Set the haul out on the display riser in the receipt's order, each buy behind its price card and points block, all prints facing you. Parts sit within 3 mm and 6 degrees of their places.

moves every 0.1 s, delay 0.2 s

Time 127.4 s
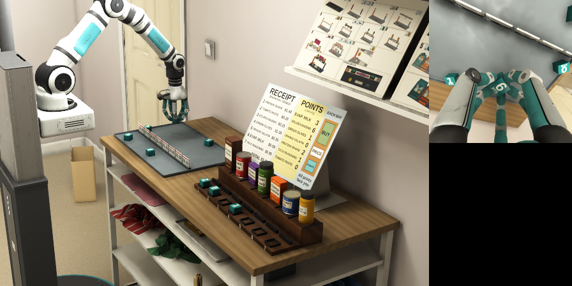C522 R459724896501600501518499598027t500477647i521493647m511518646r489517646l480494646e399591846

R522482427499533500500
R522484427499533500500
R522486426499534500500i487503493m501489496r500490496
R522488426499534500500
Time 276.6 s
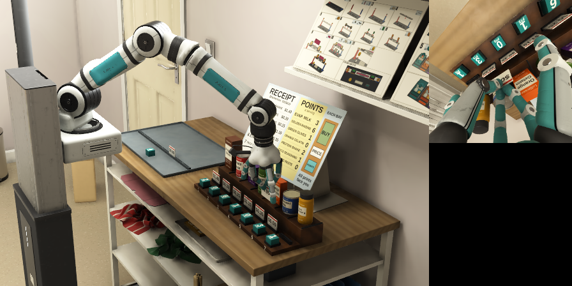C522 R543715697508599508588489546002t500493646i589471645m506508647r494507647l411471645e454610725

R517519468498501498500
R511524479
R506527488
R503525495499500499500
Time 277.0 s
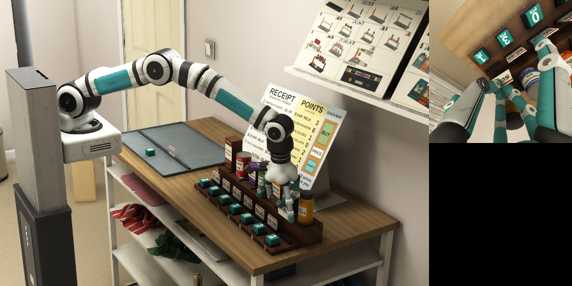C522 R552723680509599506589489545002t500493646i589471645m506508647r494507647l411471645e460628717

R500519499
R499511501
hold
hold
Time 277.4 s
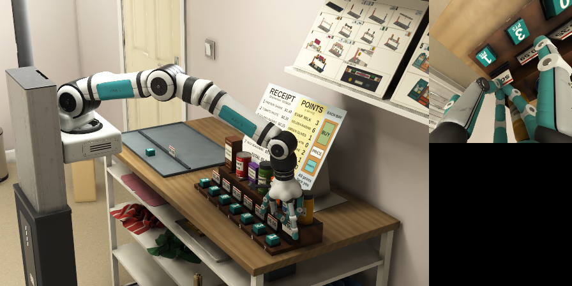C522 R554733678510599506589489545002t500493646i589471645m506508647r494507647l411471645e462635716

hold
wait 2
R498499501
R497499502
hold
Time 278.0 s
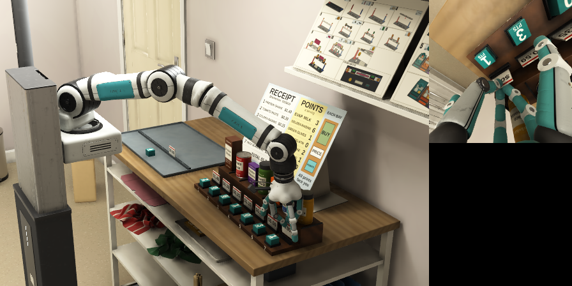C522 R554734678510599505589489545002t500493646i589471645m506508647r494507647l411471645e462634716

hold
hold
R498499500499500501500
R498500500499500502500
R499502500500500502500
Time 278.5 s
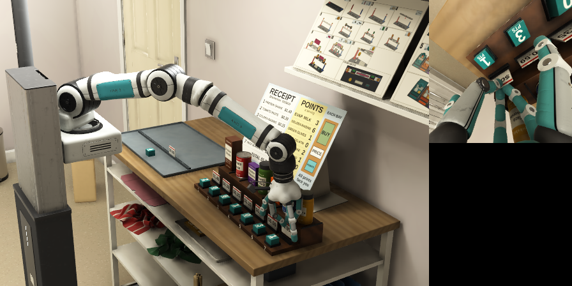C522 R553734678510599505589489545002t500493646i589471645m506508647r494507647l411471645e462634717

R499503500
R498504500
R498504500
R498505500
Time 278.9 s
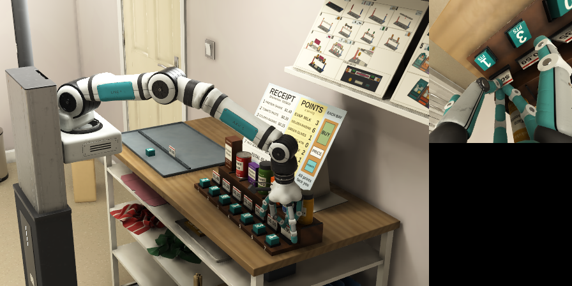C522 R553735678507600505589491545002t500493646i589471645m506508647r494507647l411471645e463637716

R499505501
R499503501501500497500
R498502501503500493500
R498500500503500492500
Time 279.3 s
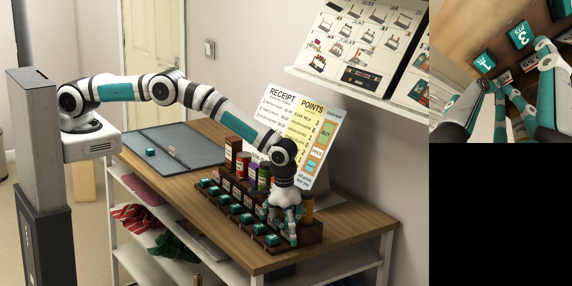C522 R553738678508600505589491545002t500493646i589471645m506508647r494507647l411471645e463637716

R498500500503500493500
R499500500502500495500
hold
hold
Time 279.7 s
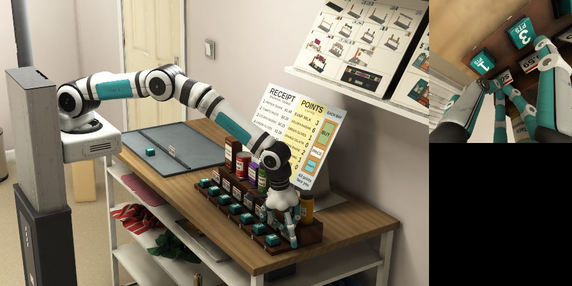C522 R553739678518598509587479544002t500493646i589471645m506508647r494507647l411471645e460632715

hold
Rt500503499m497496498r504495497
Rt500499500m500499500r500499500
Rm500501500r500501500
Rm500501499r500500499
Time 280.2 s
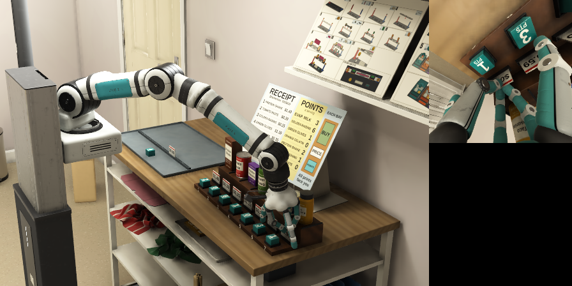C522 R554739678519598510587479544002t500493646i589471645m507508648r494508648l411471645e460632715

Rt500499499m500501499r500501499
Ri502500499m501501499r499501499l498499499
Rt500494500i504499498m502503500r498503500l496499498
Rt500494501i514496492r498503500l486495493
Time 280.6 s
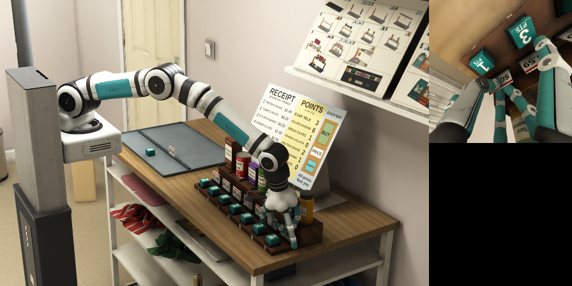C522 R554739678519598510587479544006t500491646i589471645m508509647r493509647l411471645e460632715

Ri516495490m501502500r499502500l486495492
Ri515495490l484495489
R498496500i512496491r500500499l490497492
R498490500l491497493
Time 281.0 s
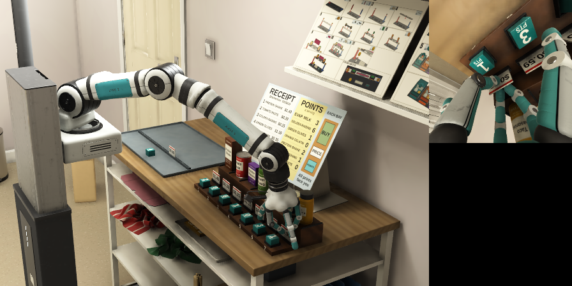C522 R554739678519598510587479544013t500485647i604467636m509512647r491512647l397466637e460632715

R499485500i505498496
R499482501l497499497
R499483501
R499485500
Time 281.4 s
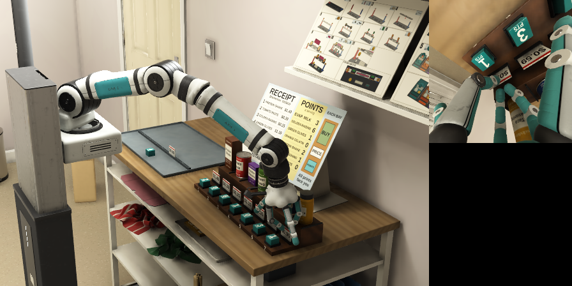C522 R553734678519598510587478544013t500485647i612464630m509512647r491511646l388464630e459629715

R499490500
hold
hold
hold
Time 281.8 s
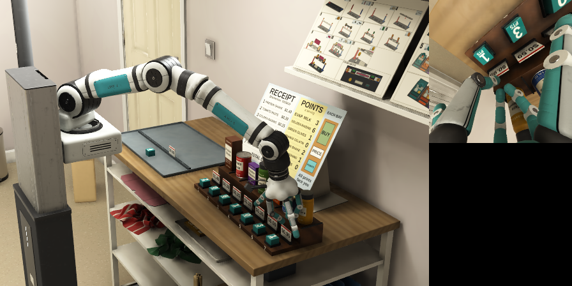C522 R554730678519598510587478544013t500485647i613463630m509512647r491512646l388463629e459627715

R498490501t500497500m502503500r498503500
R498479501t500493500m504506500r496506500
R496468501t500490500m506508500r494509500
R494462502500500501500t500489500m507510500r493510501
R489453504499500502500t500489500m507510500r493510501
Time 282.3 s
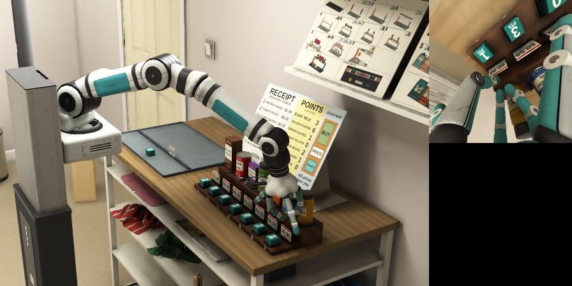C522 R553724678519598510587478544021t500481647i612463630m511515647r489515646l388463629e457622716

R483448507498499503500t500489500m507510500r493510500
R475450510498499505500t500488500m507510500r493510500
R468458513497500506500t500488500m507510500r493510500
R463469515497500507500t500489500m507509500r493509500
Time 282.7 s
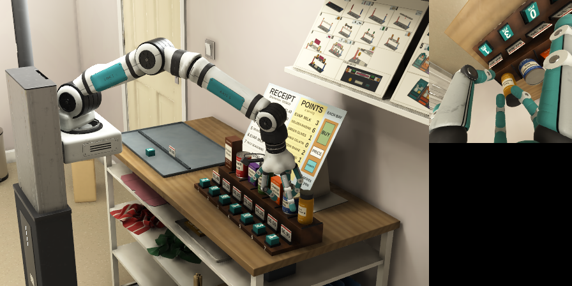C522 R548704680516598508587482545048t500467647i612463630m519526647r481526647l388463629e450608721

R461478515497500508500
R465488513497500507500t500497500
R470495512497500506500
R477499510498500505500m500501500
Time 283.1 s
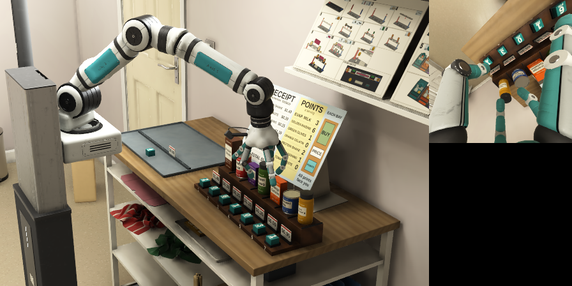C522 R532692686507600503589493545072t500455647i612463630m526535647r474535647l388463629e441594727

R484500507499500504500
R491501503
hold
R498499500
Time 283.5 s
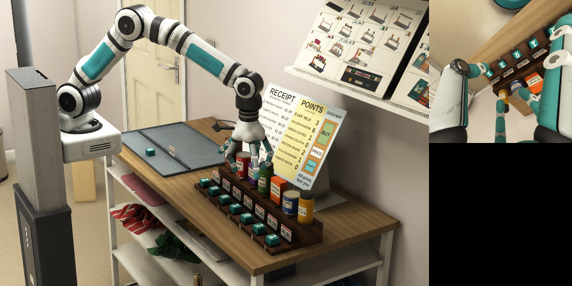C522 R523692690500600500589500545074t500455647i612463630m526536647r473536647l388463629e437590729

hold
hold
hold
hold
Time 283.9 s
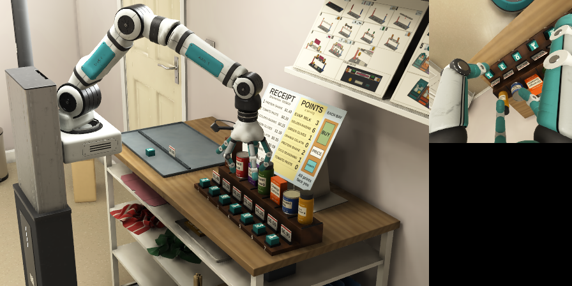C522 R523692690500600500589500545074t500455647i612463630m526536647r473536647l388463629e437590729

hold
hold
hold
hold
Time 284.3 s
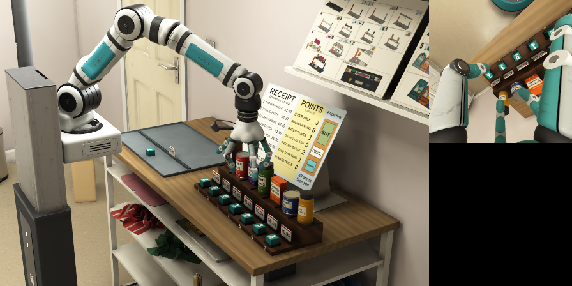C522 R523692690500600500589500545074t500455647i612463630m526536647r473536647l388463629e437590729

done
